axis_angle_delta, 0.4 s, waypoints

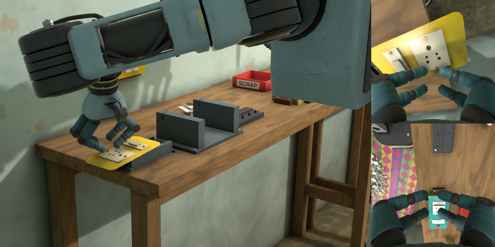R 394 -432 144, 0 0 -100, 100 0 0, 14, tips 19 -15 109, 19 15 109, -19 15 109, -19 -15 110. L 488 141 28, 11 -11 -99, 35 93 -7, 17, tips 19 17 109, 19 -16 109, -19 -17 109, -19 17 109. Base. Camera -313 898 434, 59 -75 -31, -79 -62 0

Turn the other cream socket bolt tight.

right position: 0.0 0.0 0.0; rotation: 0.88 -0.16 0.45 0.2; gripper: 1.3; thumb: 0.0 0.0 0.0; index: 0.0 0.0 0.0; middle: 0.0 0.0 0.0; ring: 0.0 0.0 0.0
left position: 0.0 0.3 0.6; rotation: 0.05 0.09 0.99 6.3; gripper: 1.5; thumb: 0.0 -0.1 0.0; index: 0.0 0.0 0.0; middle: 0.0 0.1 0.0; ring: 0.0 0.0 0.0
base: -0.1 0.0 0.0
